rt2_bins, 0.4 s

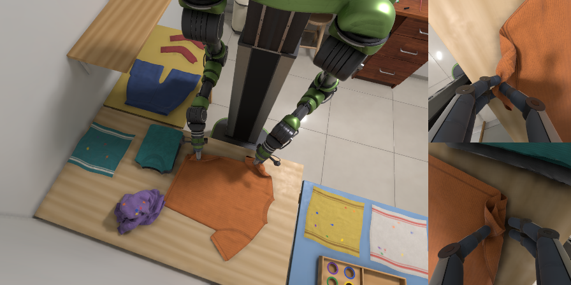R 328 -186 30, 18 -1 -98, -89 -43 -15, 30, tips 0 -24 145, 12 23 146, -12 23 146. L 279 121 67, 0 0 -100, 84 -54 0, 0, tips 0 6 146, 12 -6 148, -12 -5 147. Base. Camera 685 5 1081, -39 -11 -91, -31 95 1

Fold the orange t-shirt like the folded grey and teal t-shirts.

0 120 125 133 128 128 127 195 128 128 128 128 128 128 128 128 128 128 128 128 128 128 128 254 128 128 128 128 128 128 128 128 128 128 128 128
